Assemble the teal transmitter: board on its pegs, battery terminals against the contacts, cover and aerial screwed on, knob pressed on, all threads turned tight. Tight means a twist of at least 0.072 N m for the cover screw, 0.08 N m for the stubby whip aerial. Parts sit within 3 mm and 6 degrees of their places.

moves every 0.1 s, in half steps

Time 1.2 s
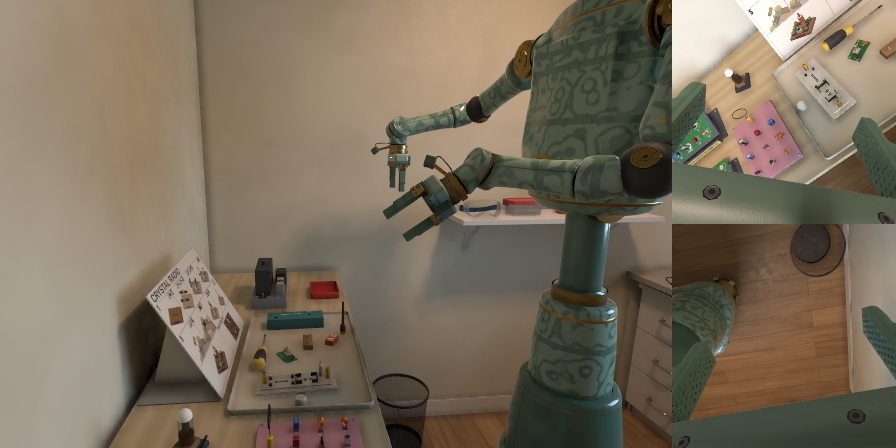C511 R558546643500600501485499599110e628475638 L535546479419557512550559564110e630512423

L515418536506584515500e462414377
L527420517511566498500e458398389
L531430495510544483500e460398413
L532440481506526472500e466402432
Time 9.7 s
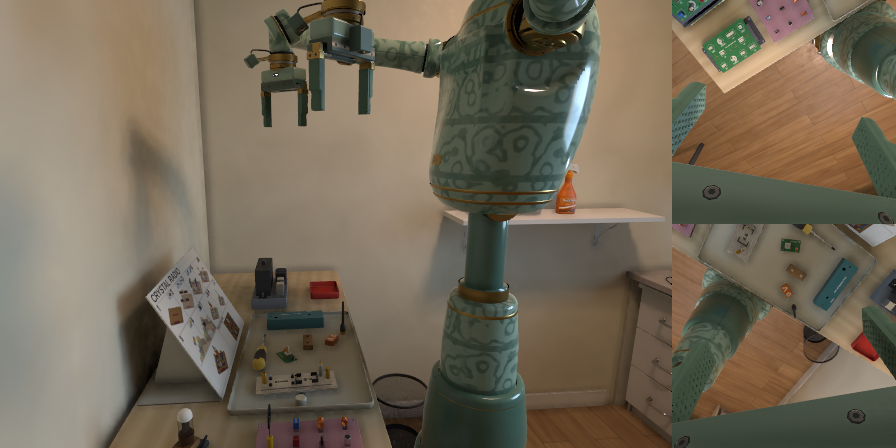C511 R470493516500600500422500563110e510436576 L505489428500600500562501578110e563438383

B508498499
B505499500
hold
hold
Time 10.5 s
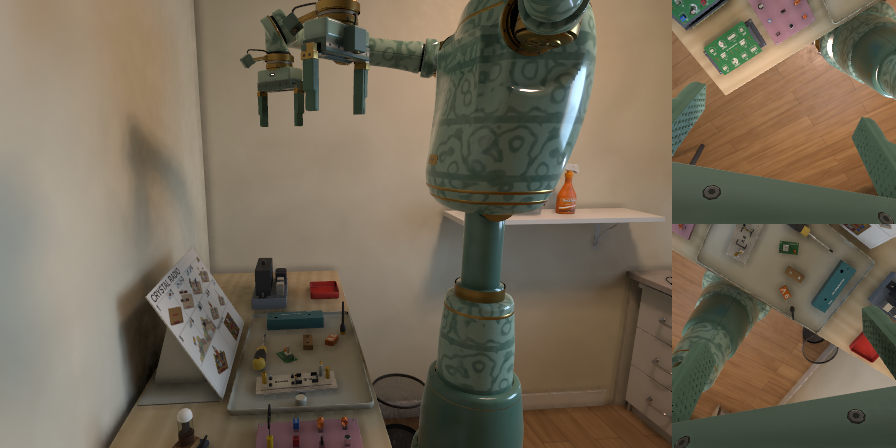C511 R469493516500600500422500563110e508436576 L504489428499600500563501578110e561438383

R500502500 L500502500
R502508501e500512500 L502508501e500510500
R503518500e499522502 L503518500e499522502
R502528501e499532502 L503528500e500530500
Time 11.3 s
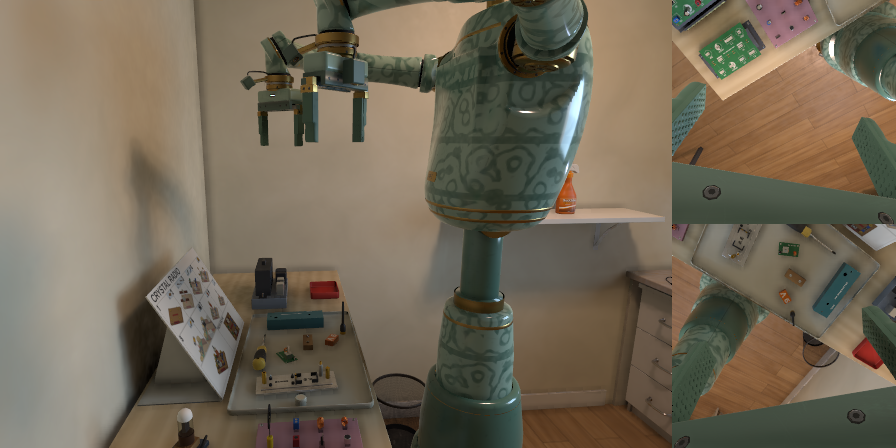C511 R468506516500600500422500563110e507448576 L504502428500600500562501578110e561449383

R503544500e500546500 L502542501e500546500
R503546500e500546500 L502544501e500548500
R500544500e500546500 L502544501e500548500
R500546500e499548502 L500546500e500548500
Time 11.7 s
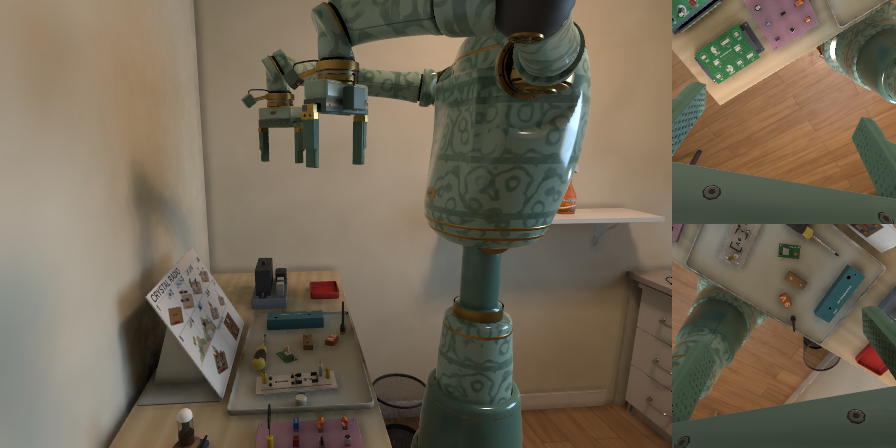C511 R468516516500600500422500563110e507458576 L504512428499600500563501578110e561460383

R500542500e499546502 L500544500e500544500
R502538501e499542502 L502538501e500540500
R502540501e499542502 L502538501e500542500
R502546501e499546502 L502546501e498548499
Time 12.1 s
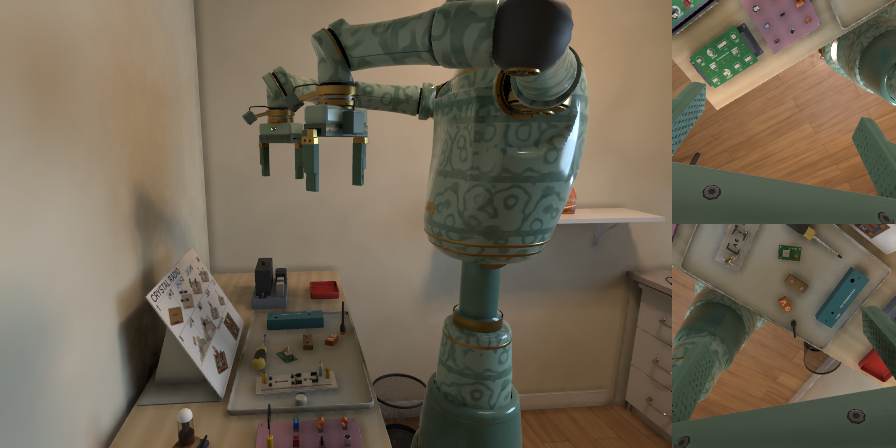C511 R469524516500600500422500563110e507468577 L504520428499600500563501578110e560469383

R500540500e497540500 L502540501e500542500
R500530500e500532500 L500532500e500532500
R502536501e499538502 L500536500e500538500
R502542501e499546502 L502542501e498546499
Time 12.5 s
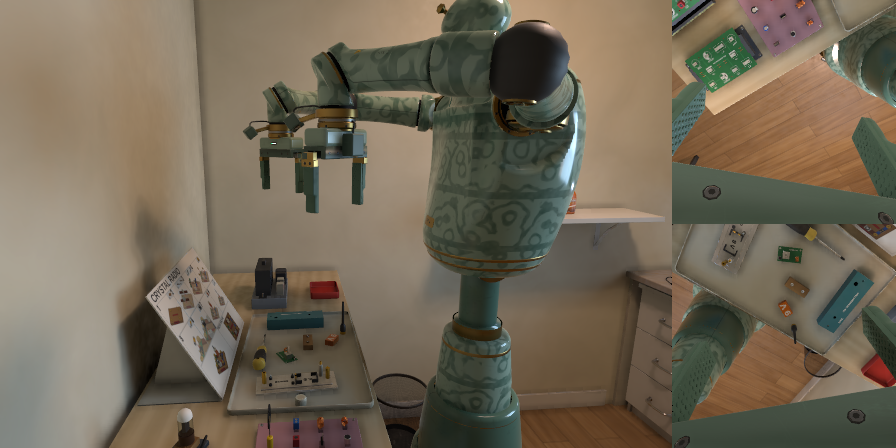C511 R469533516500600500422500563110e507476577 L503529428499600500563501578110e560478383

R500544500e497546500 L502544501e498548499
R500540500e497542500 L500540500e498542499
R502536501e497538500 L501536498e498538499
R502534501e497534500 L502534501e498536499
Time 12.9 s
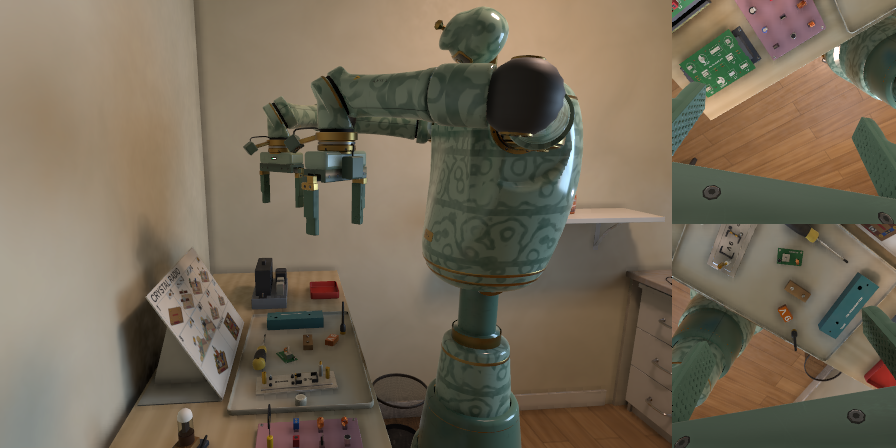C511 R468542516500600500422500563110e506485577 L504539428500600500562501578110e560487383

R502534501e497534500 L502534501e501536498
R502534501e496536502 L502534501e498536499
R500534500e496538502 L502534501e498538499
R500528500e496534502 L500528500e498538499
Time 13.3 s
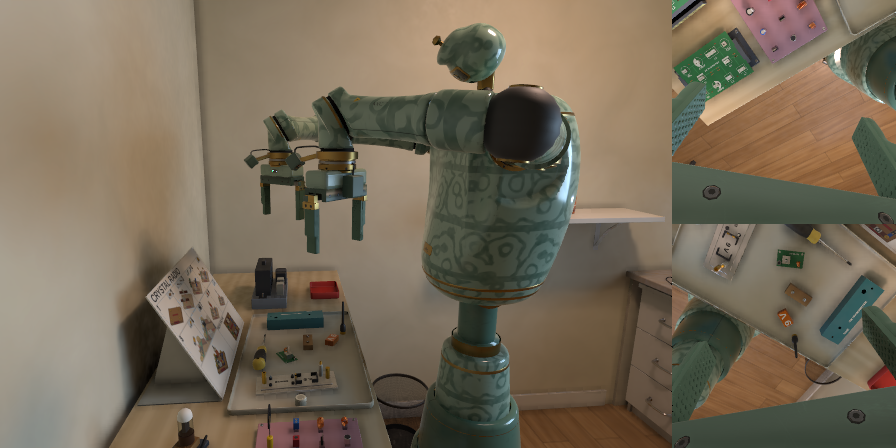C511 R468550516500600500422500563110e505493577 L504546428500600500563500578110e560495382

R502520501e497524500 L501520498e498530499
hold
R503500500
hold
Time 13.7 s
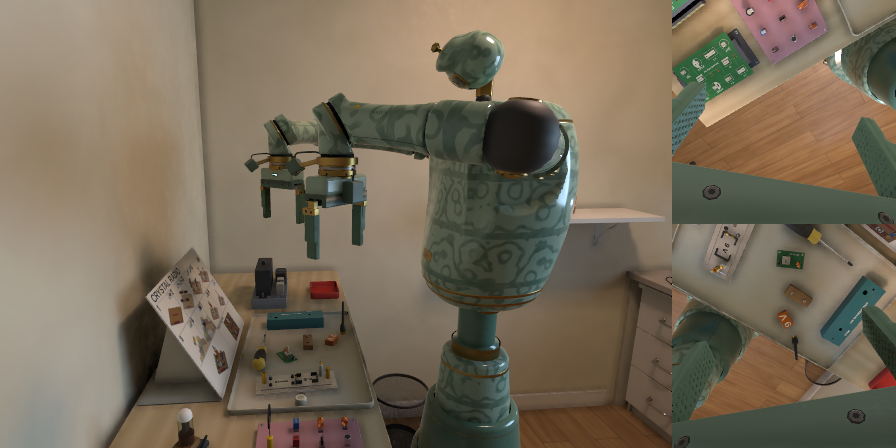C511 R469552516500600500422500563110e505496578 L504548428499600500563501578110e560499382

L502502501
hold
hold
R500504500 L500504500
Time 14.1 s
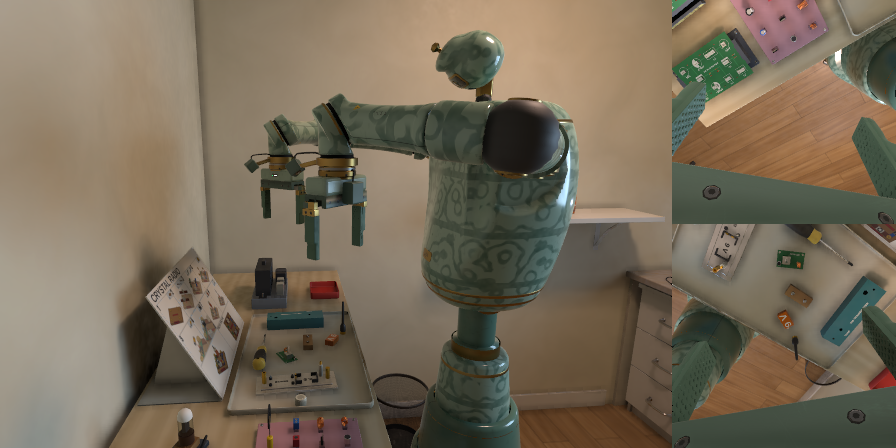C511 R469552516500600500422500563110e505496578 L504548428499600500563501578110e560499382

R500510500e498512499 L500510500e500512500
R500520500e497522500 L502520501e498522499
R502532501e496530502 L500530500e497532498
R502540501e495538504 L500538500e497542498
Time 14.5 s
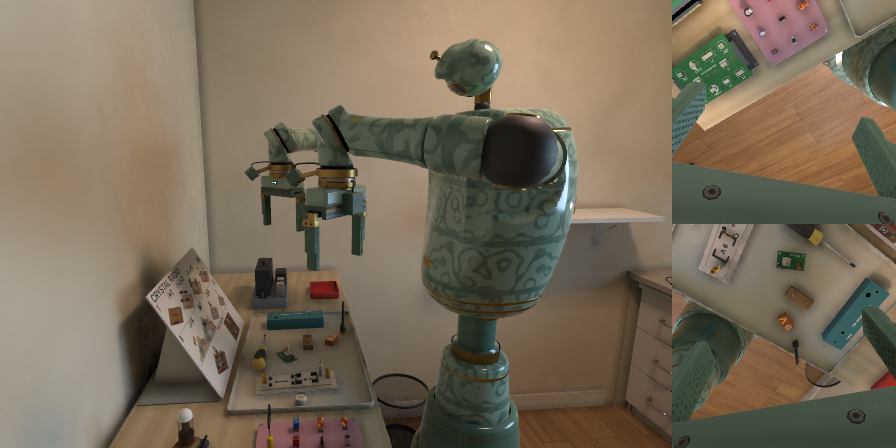C511 R469556516500600500422500563110e504501578 L504552428500600500562501578110e559503382

R500546500e493546502 L500546500e497548498
R500552500e493550502 L502554501e497552498
R500548500e493544502 L500548500e497546498
R500544500e493542502 L500544500e497542498
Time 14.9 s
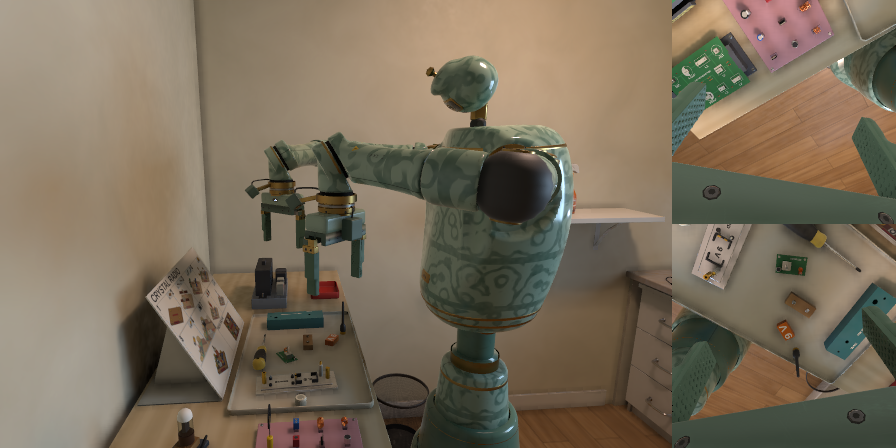C511 R468568516500600500422500563110e503510579 L503564428500600500562501578110e559514381

R502542501e493542502 L502544501e495544496
R502542501e492542504 L502542501e497544498
R500544500e492542504 L500542500e497544498
R500542500e492542501 L500540500e495544496
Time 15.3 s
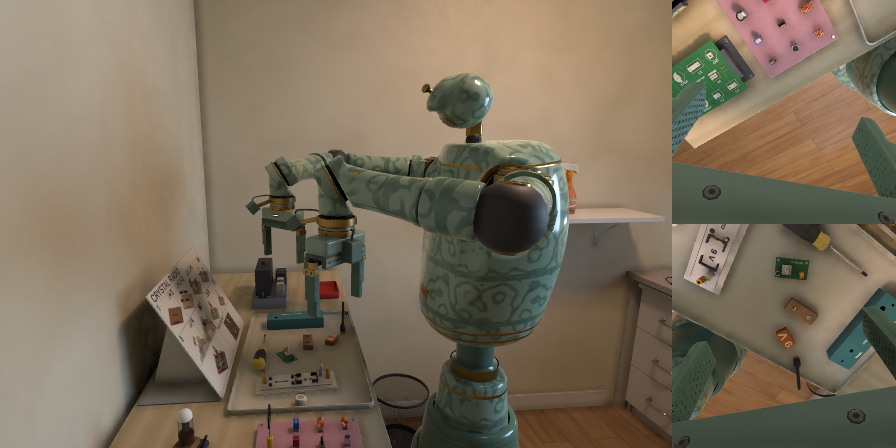C511 R468578516500600500422500563110e501520579 L503574428499600500563501578110e558524381

R500540500e492540504 L500540500e495544496
R502542501e492542504 L501542498e495544496
R502538501e492538504 L503538500e495540496
R500538500e490536503 L502538501e495540496
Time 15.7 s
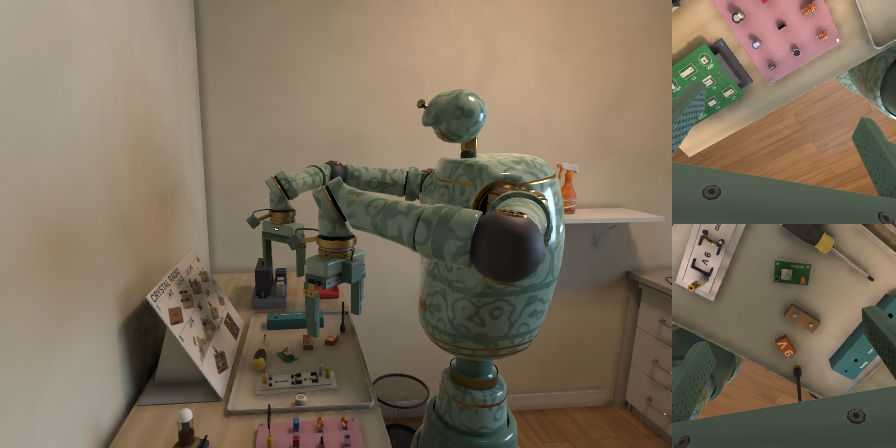C511 R468587516500600500422500563110e500528580 L503583428499600500562501578110e557533380

R502542501500500497500e490540503 L500542500501500498500e492546497
R500542500e490540503 L500542500e495544496
R500536500500500500500e490536503 L502538501e495540496
R502536501e489536504 L502536501e495540496
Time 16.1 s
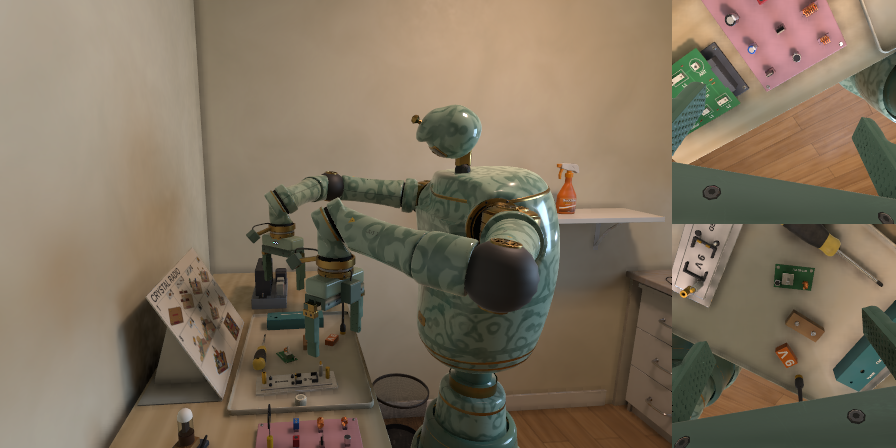C511 R468595516501600500422501563110e498537581 L503591428500600500563500578110e556542379

R502540501e489538504 L500538500e495544496
R500538500e489536504 L500538500e495540496
R500538500e489536504 L503540500e495542496
R502538501e489536504 L503538500e495542496
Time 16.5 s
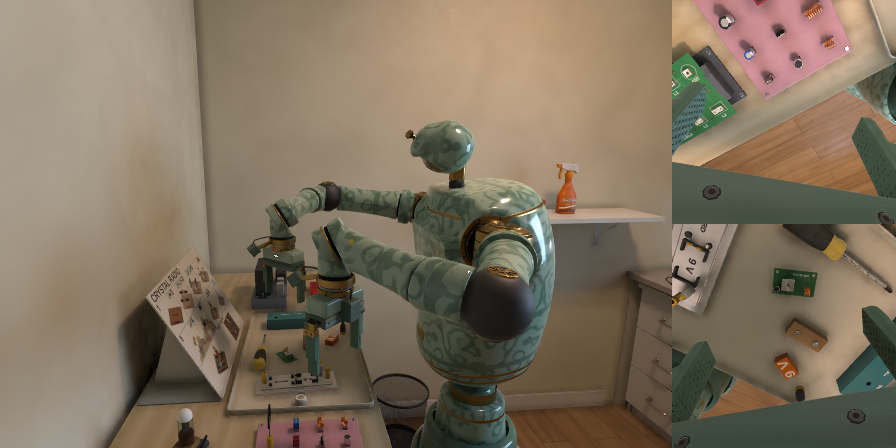C511 R468604516501600500422501563110e495545582 L503600428500600500563500578110e555551378

R502532501e489530504 L502534501e495538496
R503530500e489530504 L502530501499500502500e494538495
R503526500e489528504 L502526501e494538495
R503516500e493516502 L502516501e495528496
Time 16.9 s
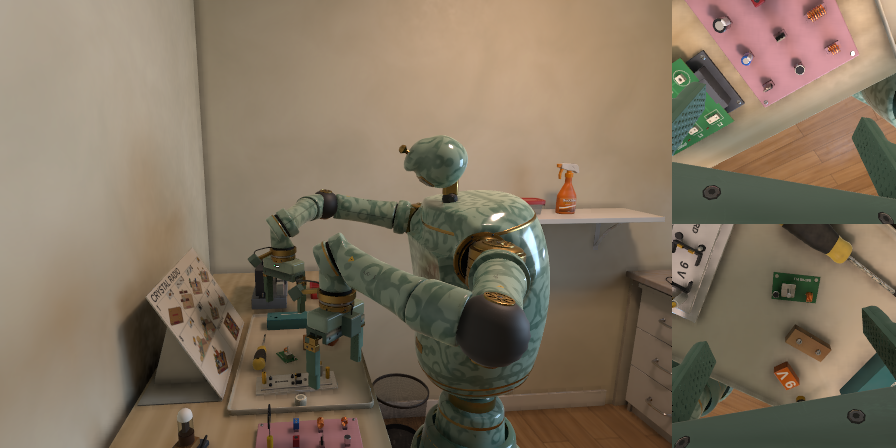C511 R468611516501600500422501563110e493551583 L504607428500600500562501578110e554560377

L503506500
L503500500
hold
hold
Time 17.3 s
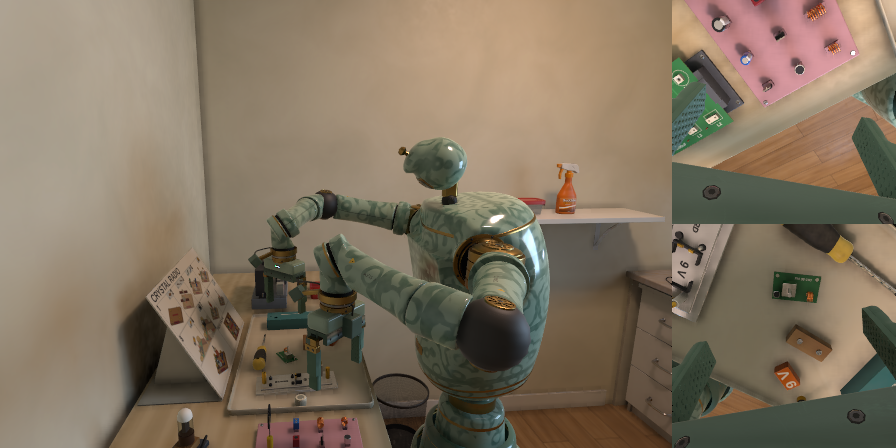C511 R469611516501600500422501563110e493552583 L504607428499600500562501578110e554561377

hold
R502522504499468502460
R502546507499436502460
R501560508500420500460
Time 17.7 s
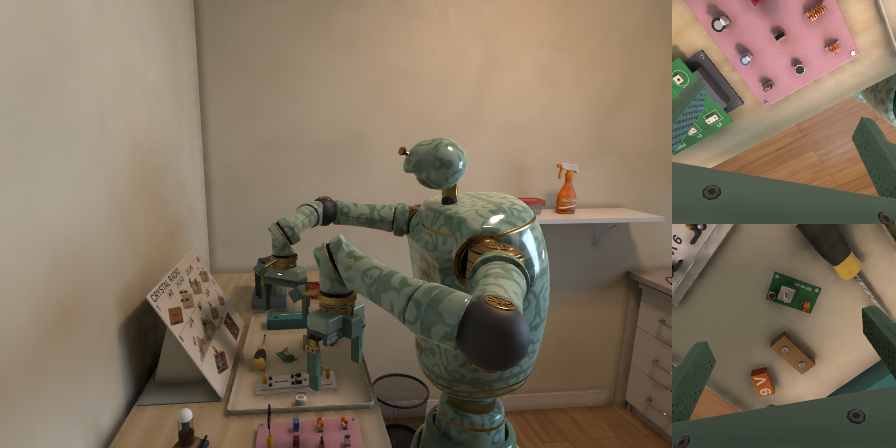C511 R469617517501600500407501536110e492557584 L504607428500600500563501578110e554561377

R500564507500412500500
R501564508500408500500
R504564508499410502460
R502558507499418502464
